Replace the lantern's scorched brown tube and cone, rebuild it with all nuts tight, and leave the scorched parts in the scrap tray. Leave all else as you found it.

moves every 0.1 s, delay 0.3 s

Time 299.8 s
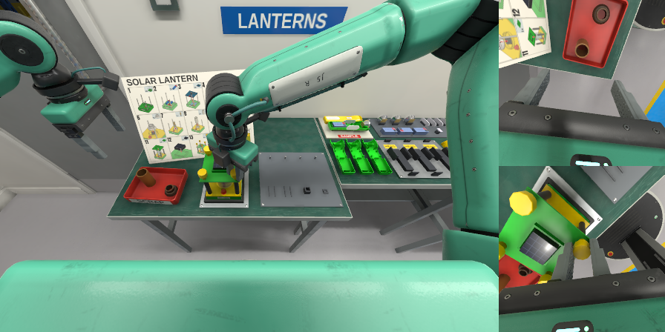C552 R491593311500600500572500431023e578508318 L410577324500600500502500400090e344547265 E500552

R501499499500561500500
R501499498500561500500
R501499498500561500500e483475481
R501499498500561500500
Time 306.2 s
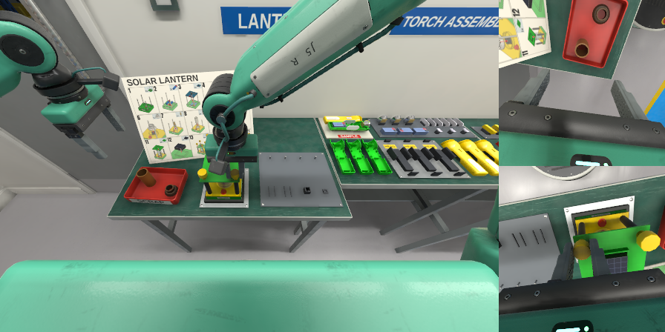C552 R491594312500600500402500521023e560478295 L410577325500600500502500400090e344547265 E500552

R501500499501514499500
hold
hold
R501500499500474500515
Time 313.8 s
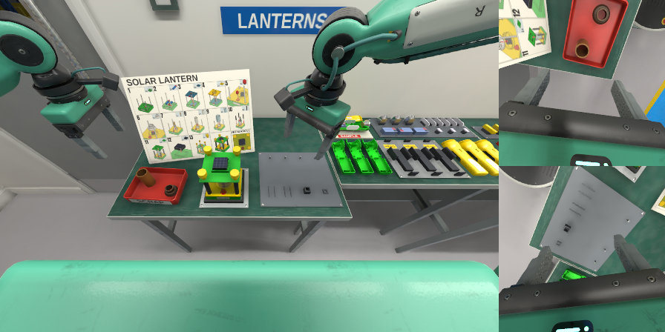C552 R539574323500600500435499576090e619491284 L409577324500600500502500400090e344547265 E500552

R510497501
R503498500
hold
hold
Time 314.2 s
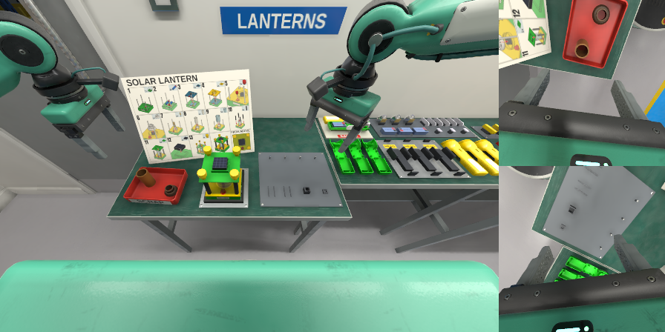C552 R548572325500600500435500576090e627496280 L409577325500600500502500400090e344547265 E500552

hold
hold
hold
hold
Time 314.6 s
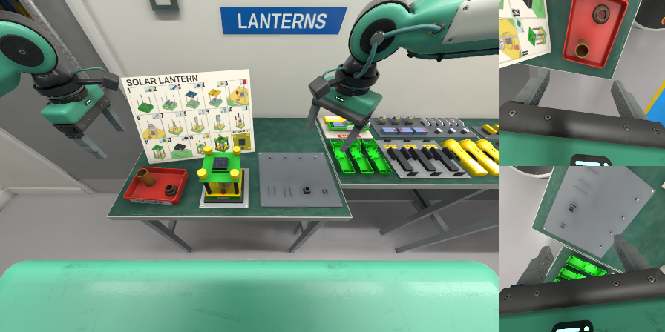C552 R548572325500600500435500576090e627496280 L409577325500600500502500400090e344547265 E500552

hold
hold
hold
hold
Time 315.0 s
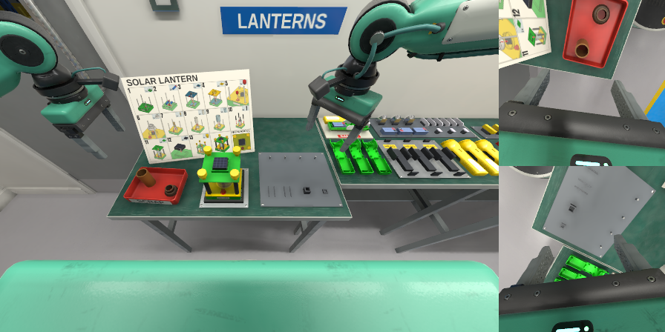C552 R548572325500600500435500576090e627496280 L409577325500600500502500400090e344547265 E500552

hold
hold
hold
hold
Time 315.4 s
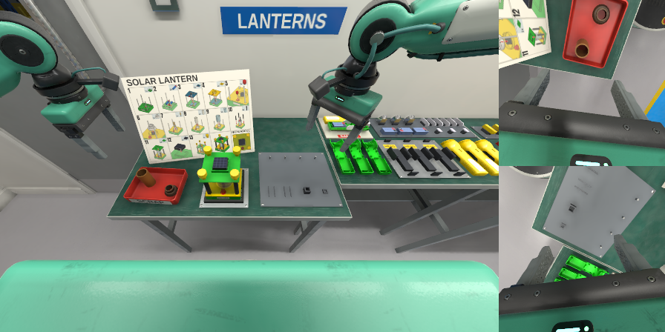C552 R548572325500600500435500576090e627496280 L409577325500600500502500400090e344547265 E500552

done
